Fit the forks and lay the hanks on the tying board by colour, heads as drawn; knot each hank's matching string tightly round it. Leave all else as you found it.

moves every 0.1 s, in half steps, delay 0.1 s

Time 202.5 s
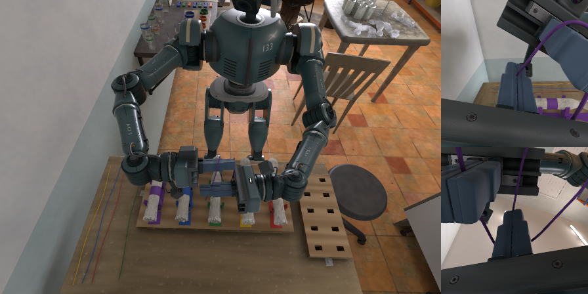C556 R511609313600500505496557582000e434616381 L491619301400500495495531595000e585631367

hold
hold
hold
hold
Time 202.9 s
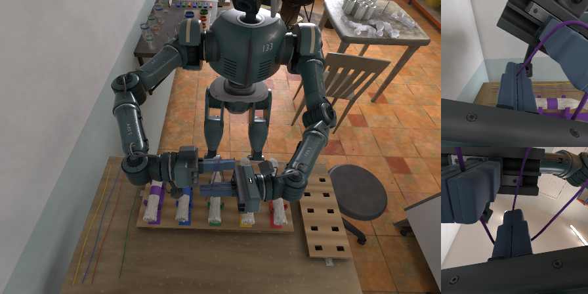C556 R511609313600500505496557582000e434616381 L491619301400500495495531595000e585631367

hold
hold
L500500500500500500516
hold
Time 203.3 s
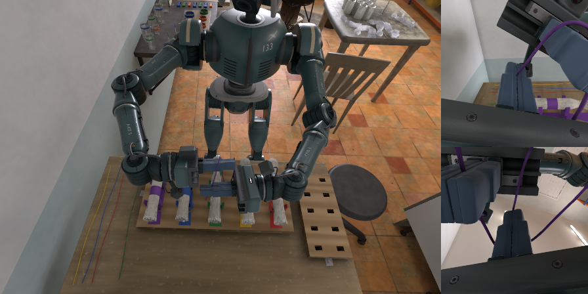C556 R511609313600500505496557582000e434616381 L491619301400500495495531595000e585631367

hold
hold
L503500500
L524500501507500500500
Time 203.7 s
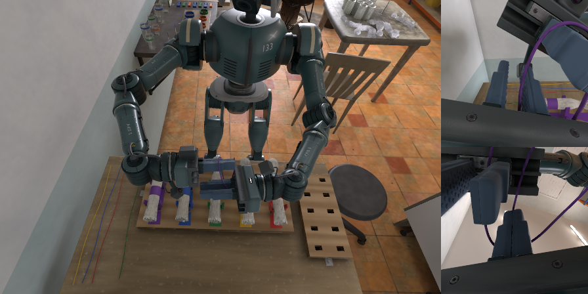C556 R511609313600500505496557582000e434616381 L491619301400500495495531595016e585631367

L550500503517500501500
R501500498500506500500 L568502504524500501500
R502500497500514500500 L571504506524500501500
R499500494500526500500 L567504511522500501500
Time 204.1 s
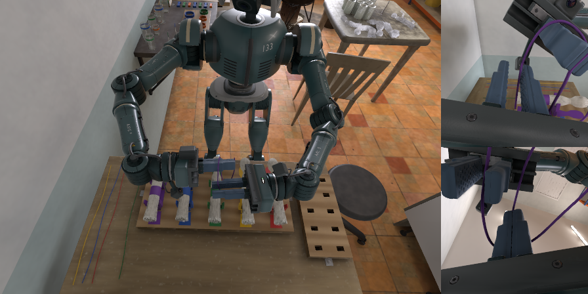C556 R511609313600500504497557582000e433616382 L500619302400500495495520598016e594633367

R498500493500532500500 L561504516519500502500
R498500493500534500500 L547502521516496502500
R499500492500534500500 L530500523510492500500
R499500492500534500500 L517502528506490499500
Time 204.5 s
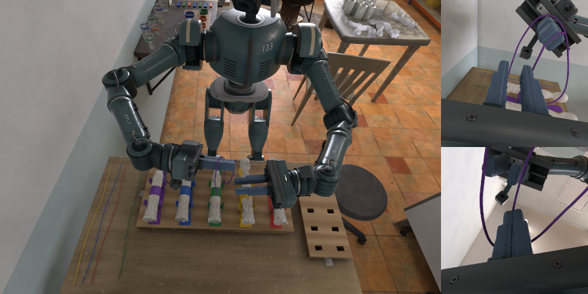C556 R511609311598500482514557581000e425616388 L513620305400500494494506600016e607636370

R498500493500536500500 L509500532504488501500
R496502492499538502500 L506502535504486501500
R495500494499536502500 L505500536503486502500
R495498494500534500500 L504500538502486501500
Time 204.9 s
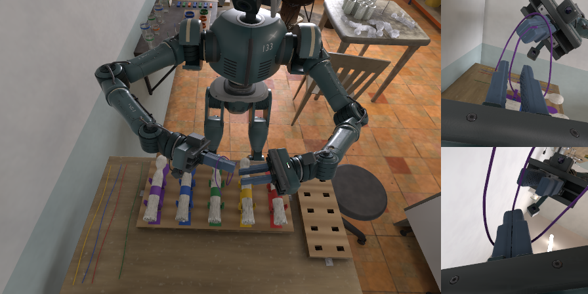C556 R511609310590500457535557574000e418615394 L515620311401500485485502599016e618638374

R495500494500532500500 L503500535503488500500
R496500495500522500500 L503498522
L501498508502498501500
hold
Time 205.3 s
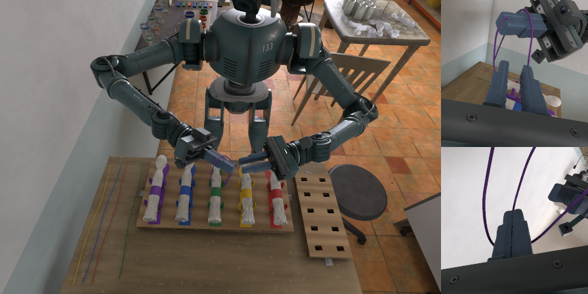C556 R510609309579500439550557565000e416611397 L516620318403500476476500597016e626636378

hold
hold
hold
hold
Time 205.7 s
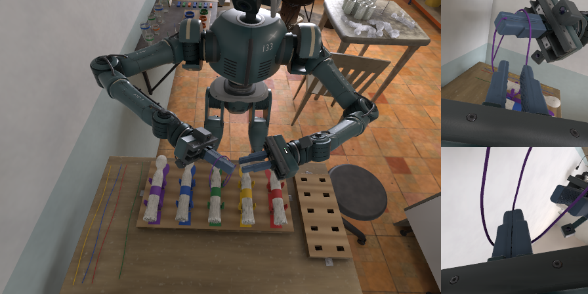C556 R510609309579500438551557565000e416611397 L516620318403500476476500597016e626637378

hold
hold
hold
hold
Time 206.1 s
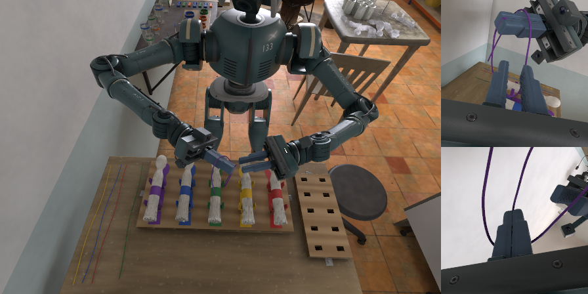C556 R510609309579500438551557565000e416611397 L516620318403500476476500597016e626637378

hold
hold
hold
hold
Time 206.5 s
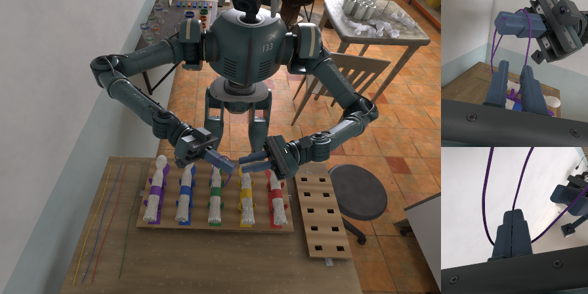C556 R510609309579500438551557565000e416611397 L516620318403500476476500597016e626637378

hold
hold
hold
hold
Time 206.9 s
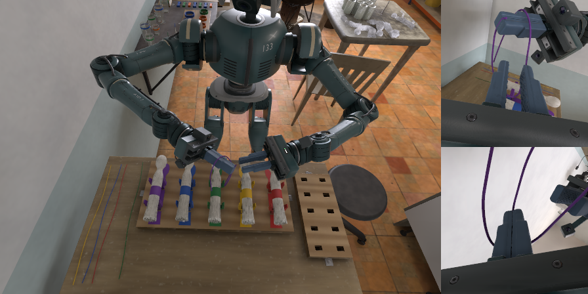C556 R510609309579500438551557565000e416611397 L516620318403500476476500597016e626637378

hold
hold
hold
hold
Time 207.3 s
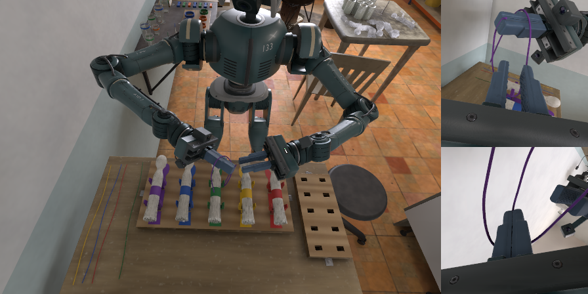C556 R510609309579500438551557565000e416611397 L516620318403500476476500597016e626637378

hold
hold
hold
hold
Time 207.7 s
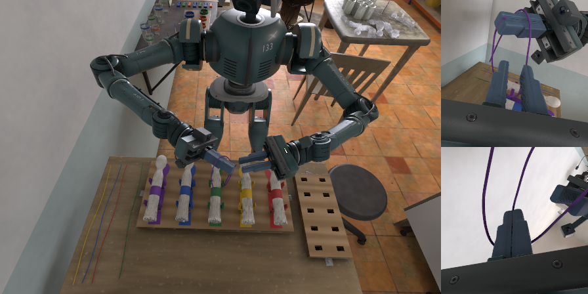C556 R510609309579500438551557565000e416611397 L516620318403500476476500597016e626637378

L461508482e465496481
L425512466e433496466
L428510473
L453504482
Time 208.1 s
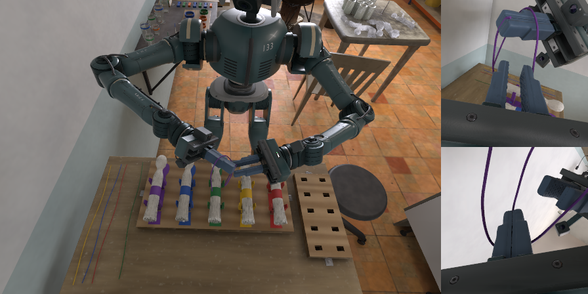C556 R510609309579500438551557565000e416611397 L508621315403500476476500597016e619636374

L462500474
L456500459
L455500460
L465500473
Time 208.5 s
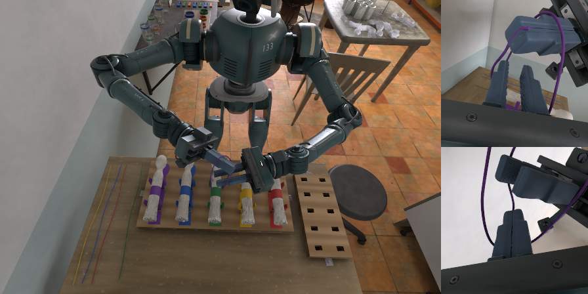C556 R510609309579500438551557565000e416611397 L498621309403500477477500597016e607636370

L481500488
hold
L500500500498500499500
hold
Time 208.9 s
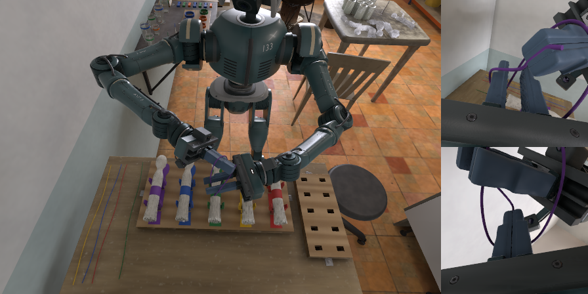C556 R510609309579500438551557565000e416611397 L493622305403500476476500597016e601636369

hold
hold
hold
hold
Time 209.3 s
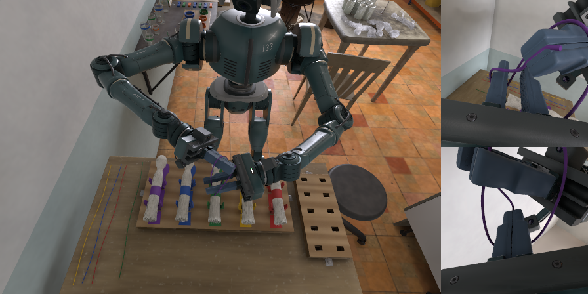C556 R510609309579500438551557565000e416611397 L493621305403500477477500597016e601636369

hold
hold
hold
hold
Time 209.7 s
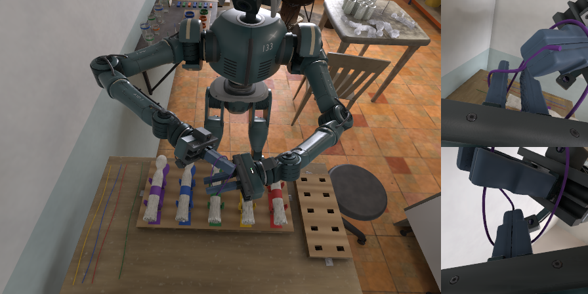C556 R510609309579500438551557565000e416611397 L493621305403500477477500597016e601636369

hold
hold
hold
hold
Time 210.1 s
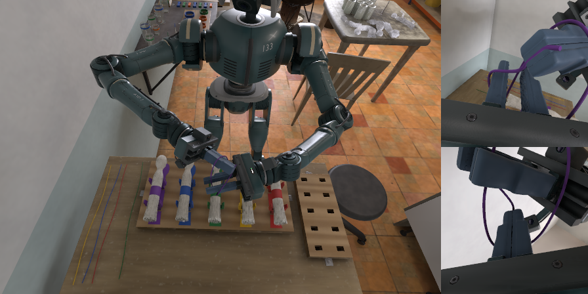C556 R510609309579500438551557565000e416611397 L494621305403500477477500597016e601636369

hold
hold
hold
hold
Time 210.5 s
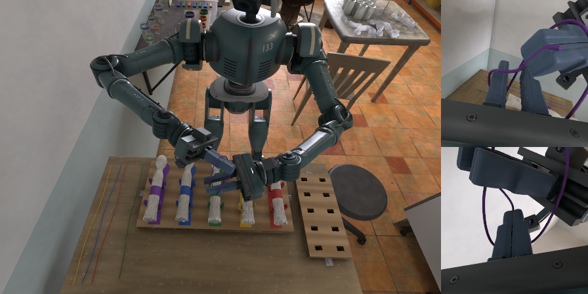C556 R510609309579500438551557565000e416611397 L494621305403500477477500597016e601636369

hold
L500500500500500500484
hold
hold
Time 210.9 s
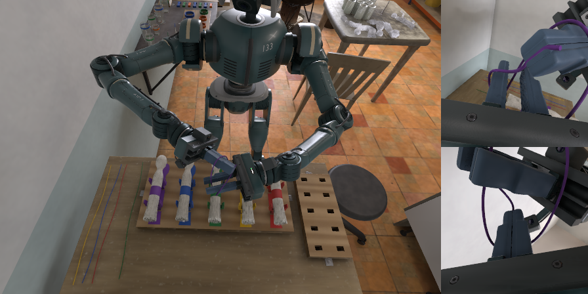C556 R510609309579500438551557565000e416611397 L494621305403500477477500597015e601636369

hold
hold
hold
R500500500499500502500 L505498506
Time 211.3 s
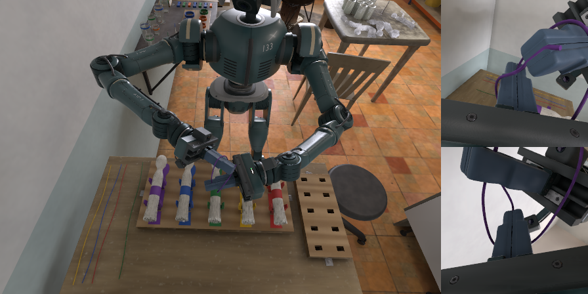C556 R510609309579500438551557565000e416611397 L494621305403500477477500597000e601636369

R500500500497496510500 L523496525
R500500500494494518500 L543494543
R502500501495490524500 L553494546
R499502502494486528500 L554494541
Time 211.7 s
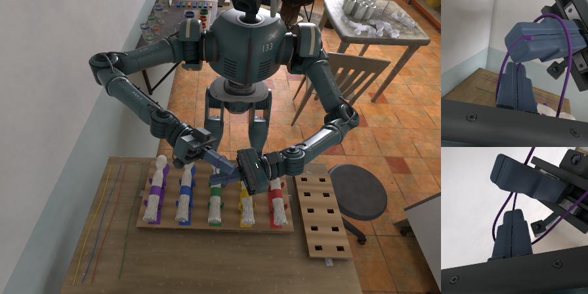C556 R510609309580504440545562564000e416608397 L498621310403500476476500597000e609635370

R494500501493484532500 L556496532
R493504502492484534500 L552496527
R488508509492482534500 L537498524496504495500
R481512515490480533500 L520502523490506490500
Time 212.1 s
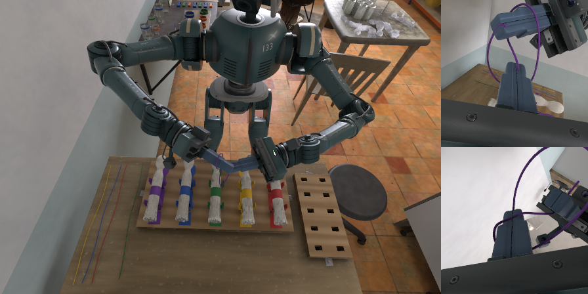C556 R509610309583520448522573564000e419598397 L510620317403500476476500597000e622635375

R473516522488478529500 L506506522484510485500
R469518527488476529500 L497508523482512481500
R467520527488476529500 L491508521482512481500
R464522531485476529500 L487508523480514480500
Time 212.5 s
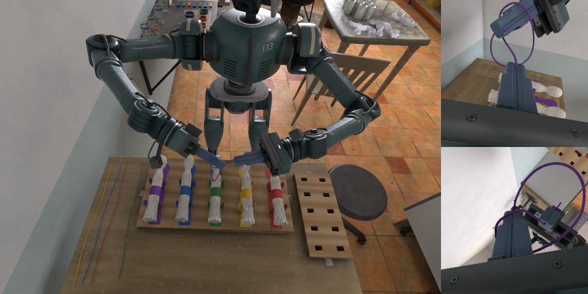C556 R504613313584535460495580560000e418595399 L512621322402508482483513598000e625632376

R463524532487476527500 L485510523480514480500
R463522532487476527500 L485510523480512480500
R462524534487476527500 L484514528480512480500
R462526536487476527500 L483516532482514481500
